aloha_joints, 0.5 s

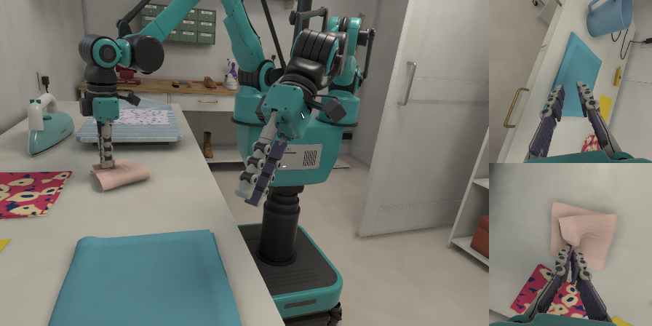R joints 57 39 132 -3 90 12, 333 -659 847, -4 -3 -100, 93 36 -5, 3. L joints -38 67 98 10 51 74, 730 -410 939, 41 -49 -77, 50 -58 64, 26. Torso joints 99. Camera 1128 -553 1136, -89 29 -35, 28 96 8
[-0.660, 1.167, 1.716, 0.178, 0.887, 1.300, 0.23, 0.987, 0.673, 2.297, -0.051, 1.569, 0.217, 0.03, 0.099]

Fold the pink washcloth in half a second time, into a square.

[-0.660, 1.165, 1.716, 0.178, 0.887, 1.300, 0.23, 1.019, 0.649, 2.279, 0.001, 1.559, 0.185, 0.04, 0.099]
